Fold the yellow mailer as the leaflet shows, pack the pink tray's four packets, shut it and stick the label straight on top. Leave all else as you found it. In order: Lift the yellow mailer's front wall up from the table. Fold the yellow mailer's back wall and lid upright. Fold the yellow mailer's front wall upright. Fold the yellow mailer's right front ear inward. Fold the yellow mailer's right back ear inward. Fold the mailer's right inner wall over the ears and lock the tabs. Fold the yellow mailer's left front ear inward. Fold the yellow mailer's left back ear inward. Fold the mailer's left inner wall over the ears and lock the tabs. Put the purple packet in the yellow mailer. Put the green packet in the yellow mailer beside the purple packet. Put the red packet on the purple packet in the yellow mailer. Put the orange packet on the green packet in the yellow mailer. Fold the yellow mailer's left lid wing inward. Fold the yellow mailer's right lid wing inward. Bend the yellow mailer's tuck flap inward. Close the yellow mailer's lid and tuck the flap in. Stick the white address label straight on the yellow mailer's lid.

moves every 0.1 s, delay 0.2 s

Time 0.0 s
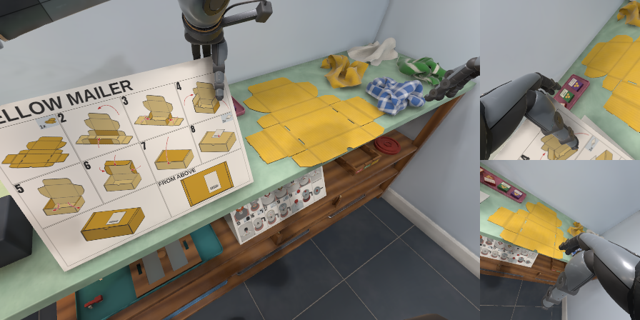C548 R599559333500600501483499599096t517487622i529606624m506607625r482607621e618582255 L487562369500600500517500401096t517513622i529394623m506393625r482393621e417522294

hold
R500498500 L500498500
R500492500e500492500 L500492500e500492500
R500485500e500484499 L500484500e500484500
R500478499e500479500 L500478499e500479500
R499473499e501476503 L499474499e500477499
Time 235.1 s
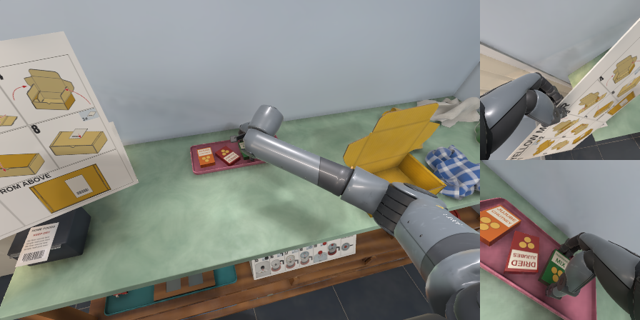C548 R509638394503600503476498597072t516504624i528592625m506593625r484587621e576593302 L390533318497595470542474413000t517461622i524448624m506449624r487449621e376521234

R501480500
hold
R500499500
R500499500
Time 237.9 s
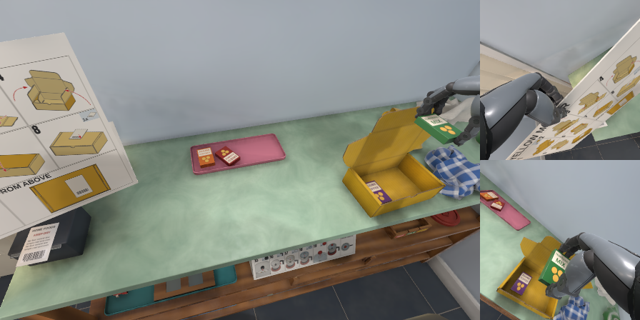C548 R610579344500600504471497596071t516504624i528591625m506593625r484587621e617586247 L390533318497596470542474413000t517461622i524448624m506449624r487449621e376521234

R520565515499500497500
R517562513
R513559510500500498500
R507554506
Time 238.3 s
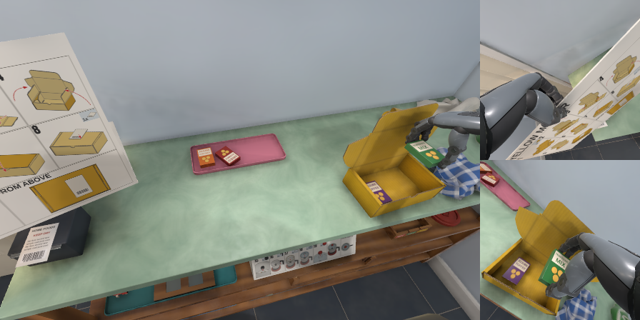C548 R617602349503600502471499596071t516504624i528591625m506593625r484587621e615591245 L390534318497595470542474413000t517461622i524448624m506449624r487449621e376521233

R503549502
R501544500
R500537499
R500526499
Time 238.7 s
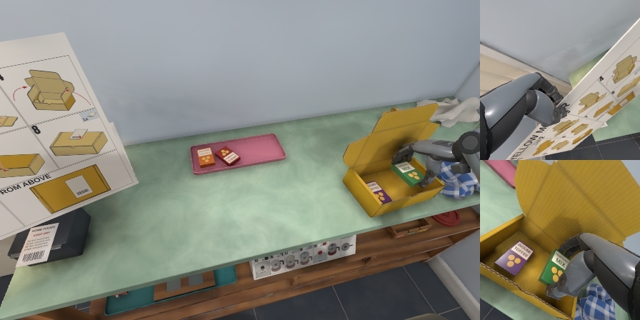C548 R621626352505600501471500596071t516504624i528591625m506593625r484587621e611597243 L390534318497595470542474413000t517461622i524448624m506449624r487449621e376521233

R500514499
R500505500 Lt504469485r500502499
hold
hold
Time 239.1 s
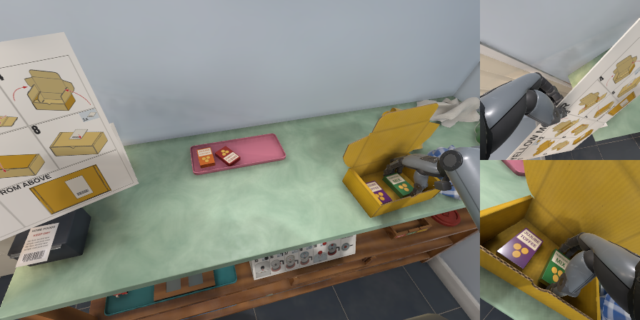C548 R621637352505600501471500596071t516504624i528591625m506593625r484587621e608600242 L390534318497595470542474413000t517461622i524448624m506449624r487449621e376521233

hold
R500501499t501506500i500496500m500498500
Rt500499500i500499500m500499500
R500499500i500501500m500501500r500501500
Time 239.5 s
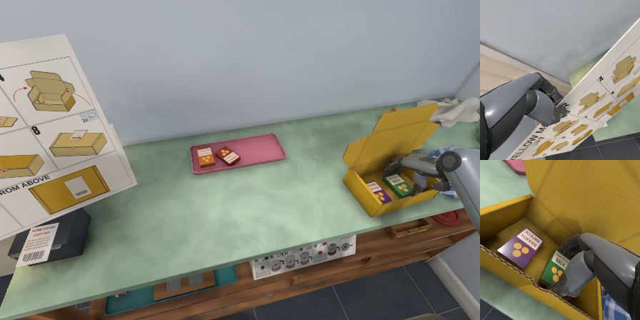C548 R621638352505600501471500596071t516504624i528591625m506593625r484587621e608600242 L390534318497595470542474413000t517461623i524447624m506449624r487449621e376521234

R500494500t500499500i500502500m500502500r500502500
R501478499t500499500i500502500m500503500r500503500
R501461499
R500451498m500501500
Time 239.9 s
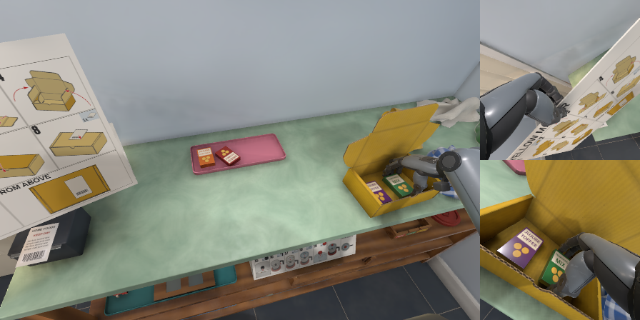C548 R621637352505600502471500596075t516502624i528593625m506594625r484588621e609600242 L390534318497595470542474413000t517461623i524447624m506449624r487449621e376521234

R498449497t500498500r500503500
R494445494500500501500r500505500
R488442490500500502500t500498500i500501500
R484440487500500503500
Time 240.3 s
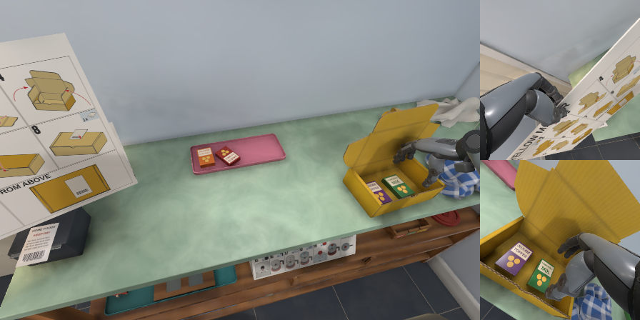C548 R621618351505600502471500596077t516501624i528594625m506595625r483591621e612595243 L390534318497595470542474413000t517461623i524447624m506449624r487449621e376521234

R481438485500500503500
R480438486500500503500
R479441488500500503500t501500500
R477455495
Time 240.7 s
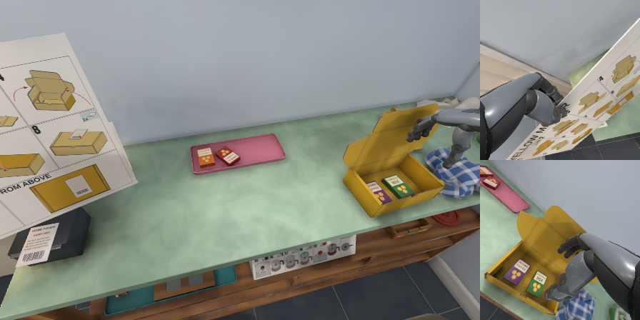C548 R613589345502600503471498596080t516499624i528595625m506595625r483595621e617588246 L390534318497595470542474413000t517461623i524447624m506449624r487449621e376521234

R473470503500500501500
R462484516500500501500
R449493527e505478523
R443498532
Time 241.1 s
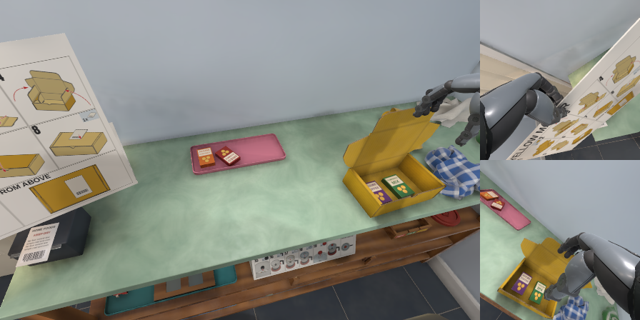C548 R602572345500600503471497596080t517499624i528595625m506595625r483595621e619581253 L390533318497595470542474413000t517461623i524447624m506449624r487449621e376521234

R441500534
R440501534
R441501534
R442503532e488479540
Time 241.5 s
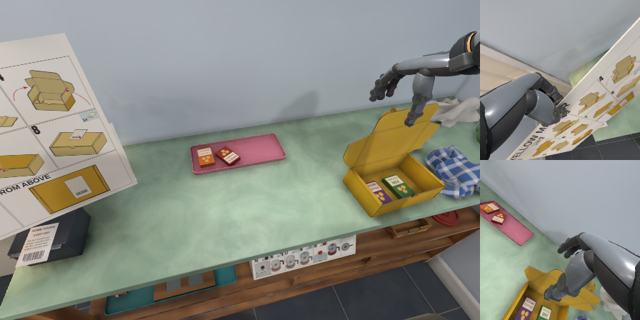C548 R581571357500600502471498596080t517499624i528595625m506595625r483595621e621571262 L390533318497595470542474413000t517461623i524447624m506449624r487449621e376521234

R442508530502499502500e480497544 Le501498499
R442518524502494502500
R443528518502490501500
R444535513502488500500
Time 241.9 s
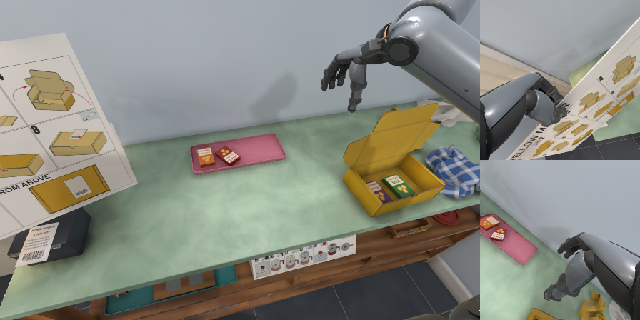C548 R554573372500600503471497596080t517499624i528595625m506595625r483595621e613563285 L390533318497596471542474413000t517461623i524447624m506449624r487449621e376520233

R444539511502488500500
R444540510502488501500
R444540510502488501500
R444541510502487500500
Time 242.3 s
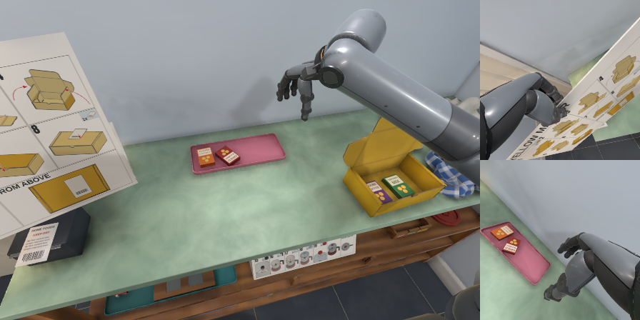C548 R533586378500600504457497590080t517499624i528595625m506595625r483595621e604570294 L390533318497596471542474413000t517461623i524447624m506449624r487449621e376521233

R444541510502487500500
R444541510502488501500
R446542510502489501500
R459543507502491500500
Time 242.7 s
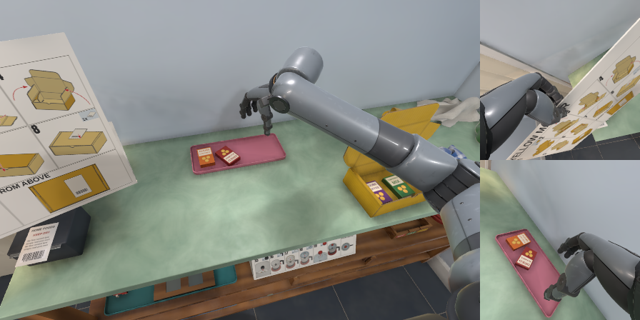C548 R510603383500600505442496581080t517499624i528595625m506595625r483595621e590579303 L390533318497595470542474413000t517461623i524447624m506449624r487449621e376521233

R473541504501494500500
R487534502501497501500
R496526500
R500515499
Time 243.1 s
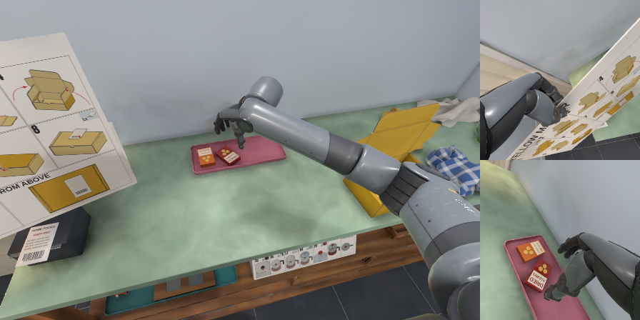C548 R492622387499600505431495573080t517499624i528595625m506595625r483595621e576587307 L390533318497595470542474413000t517461623i524447624m506449624r487449621e376521233

hold
hold
hold
R499510501499501499500t500498500i500502500m500502500r500502500
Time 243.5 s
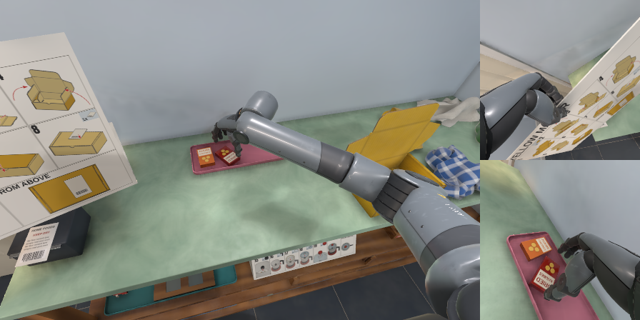C548 R491627387498600506431494572080t517499624i528595625m506595625r483595621e576589306 L390533318497595470542474413000t517461623i524447624m506449624r487449621e376521233

R499519501498502498500 Lr500501500
R498520501498502498500t500498500
R498515500
R500512500
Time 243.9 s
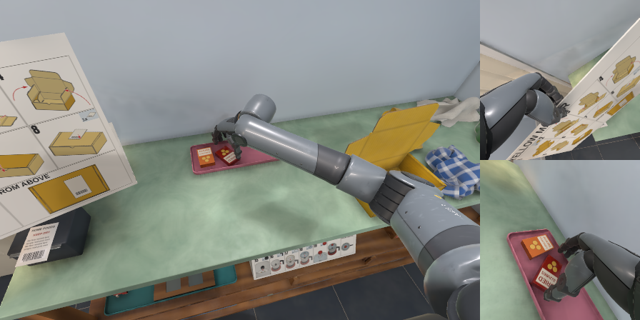C548 R491631387500600505432496573083t517497624i528596625m506597625r483596621e574590306 L390533318497595470542474413000t517461623i524447624m506449624r487449621e376521233

R501510500
R500506499
R500502499
hold
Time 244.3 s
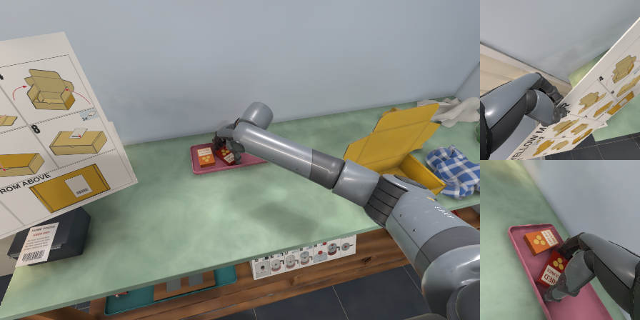C548 R491637388501600504433498574084t517496624i528597625m506597625r483597621e572591305 L390533318497595470542474413000t517461623i524447624m506449624r487449621e376521233

hold
R500500500t500505500i499494500m500495500r501494500
R500501500t500511500i499489500m500489500r501489500
Rt500508500i499493500m500493500r500495500
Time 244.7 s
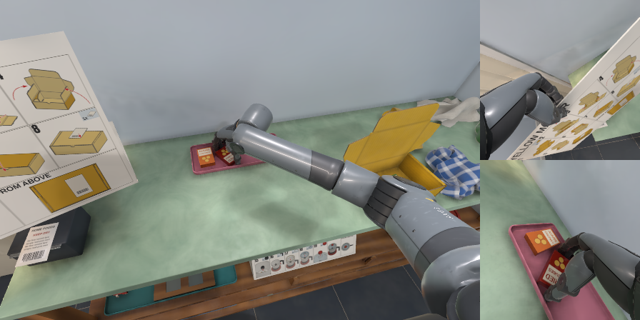C548 R491638387501600504433498574084t517497624i528597625m506597625r483597621e572592305 L390533318497595470542474413000t517461623i524447624m506449624r487449621e376521233

R501501500t500504500i500499500m500500499r500497500
Rt500510501i500497501m500501500
Rt501515501i500494501m500499500
Rm500497500
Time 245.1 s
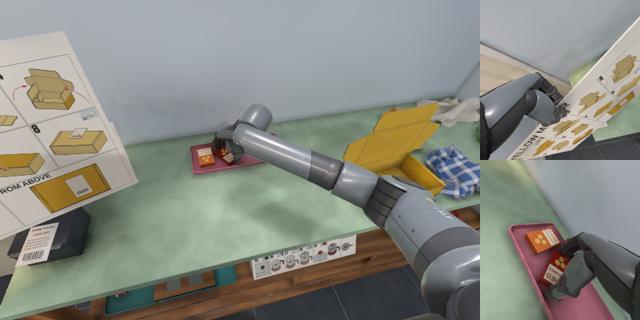C548 R491638388501600504433498574073t517501623i528590625m506591625r484589621e572592305 L390533318497595470542474413000t517461623i524447624m506449624r487449621e376521233

Rt501514500i499491500m500494500r500498500
R500498500
R500493500m500495500
R500483500
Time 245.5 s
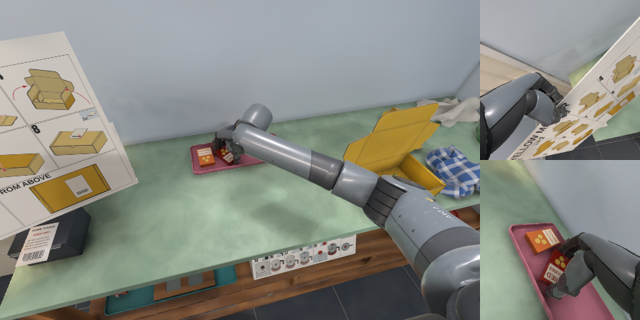C548 R491638388501600504433498574071t517503624i528590625m506592625r484587621e572592305 L390533318497596470542474413000t517461623i524447624m506449624r487449621e376521233

R501476500
R500481500e503491504
hold
hold
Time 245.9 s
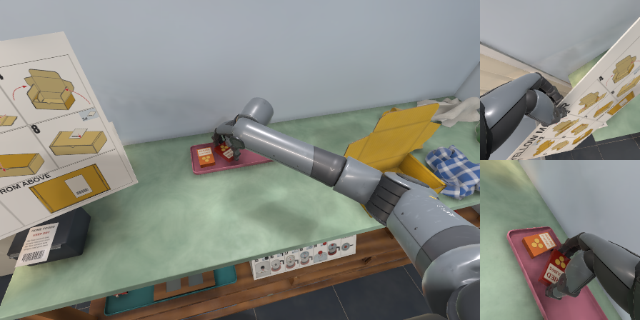C548 R491632387501600504433497574071t517503624i528590625m506591625r484586621e573590306 L390533318497595470542474413000t517461623i524447624m506449624r487449621e376521233

hold
R505483499500501500500
R512466498500502500500
R528455495500506500500
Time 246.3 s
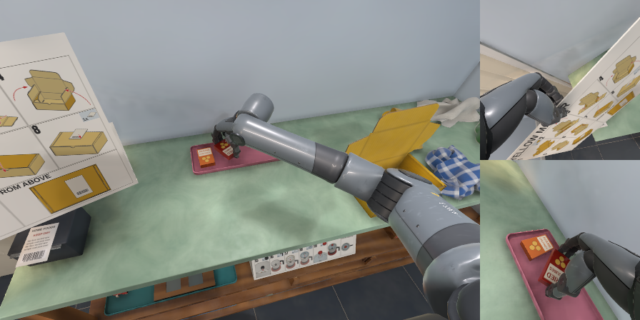C548 R491630387501600504433498574071t517503624i528590625m506591625r484586621e574588307 L390534318497595470542474413000t517461623i524447624m506449624r487449621e376521233

R544454491500509500500
R553455489499511501500
R555455489499511501500
R555456489499511500500
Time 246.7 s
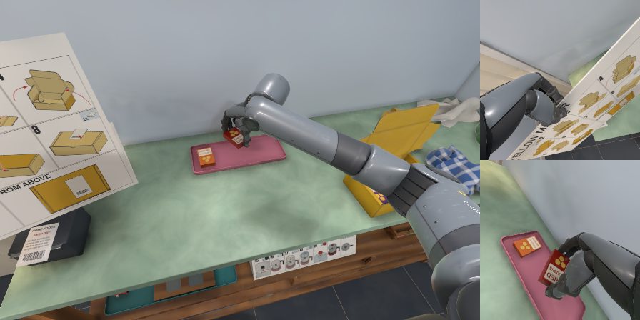C548 R505611385501600505441497580071t516503624i528590625m506591625r484586621e588582303 L390534318497595470542474413000t517461623i524447624m506449624r487449621e376521233

R554456489499511500500e537475481
R554455489499511500500
R554455489499511501500
R555456488499511501500
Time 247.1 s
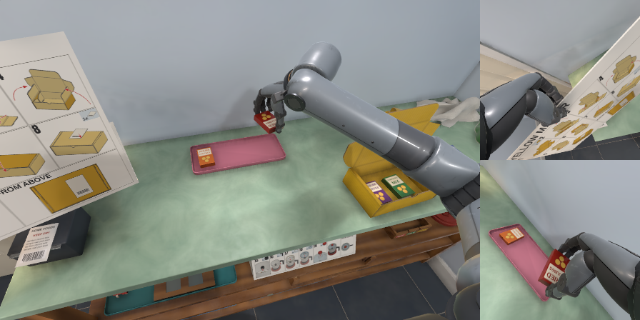C548 R525595380500600504453496588071t516503624i528590625m506591625r484586621e600576297 L390533318497595470542474413000t517461623i524447624m506449624r487449621e376521233

R555459487499510500500
R557467482499508500500
R558478476499505500500
R559489471e522500453
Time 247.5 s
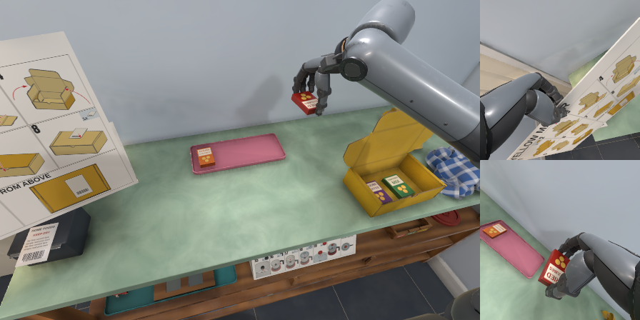C548 R551575373499600504469496595071t516503624i528590625m506591625r484586621e615562282 L390533318497595470542474413000t517461623i524447624m506449624r487449621e376521233

R559496468e514519457
R561500467
R562500465t502514500
R563500465499501499500
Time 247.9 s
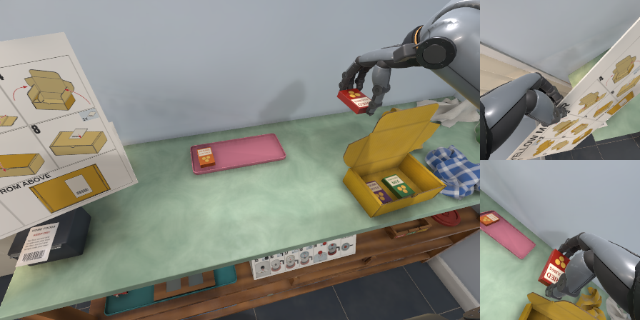C548 R572570362499600504471496596071t516503624i528590625m506591625r484586621e620565267 L390533318497595470542474413000t517461623i524447624m506449624r487449621e376521233

R560501466
R548505473
R532513482
R517530492499500498500
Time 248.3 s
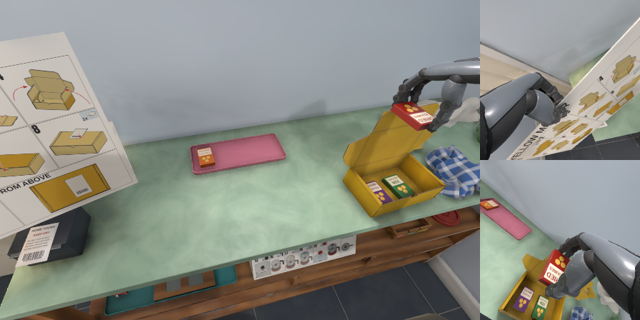C548 R600571346499600504472495596071t517504624i528591625m506591625r484586621e620580250 L390533318497595470542474413000t517461623i524447624m506449624r487449621e376521233

R506547499499500497500
R498559504498500497500
R493563506499500498500
R492563506499500498500
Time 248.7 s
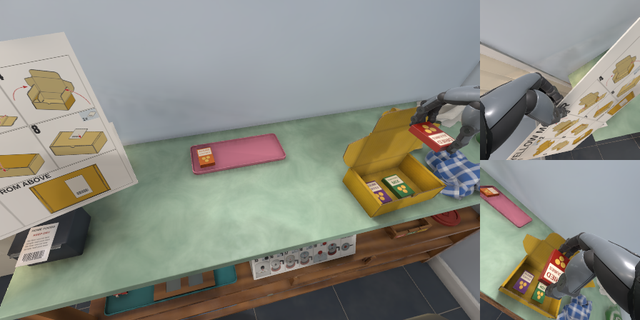C548 R606583343501600503471497596071t517504624i528591625m506591625r484586621e618586244 L390533318497595470542474413000t517461623i524447624m506449624r487449621e376521233

R492560506500500497500
R495556504
R497552502
R499545500
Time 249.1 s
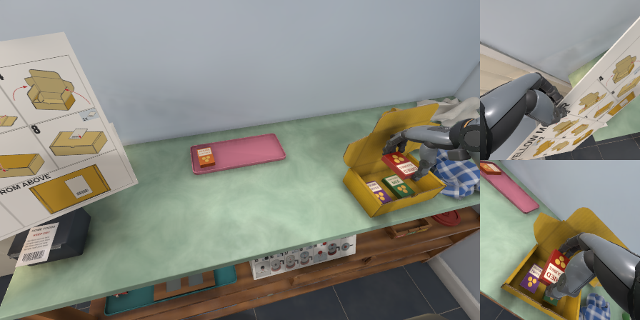C548 R603609346504600501471500596071t517504624i528591625m506591625r484586621e613593238 L390533318497595470542474413000t517461623i524447624m506449624r487449621e376521233

R499538499
R500527499
R500516499
hold
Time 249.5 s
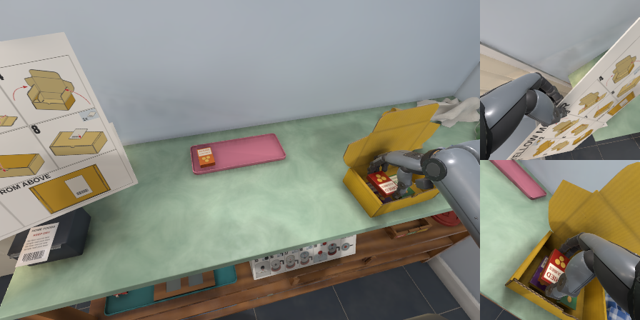C548 R602629346505600502471500596071t517504624i528591625m506591625r484586621e609598235 L390533318497595470542474413000t517461623i524447624m506449624r487449621e376521233

hold
R501500500
hold
R500500500t501511500i500493500m500496500
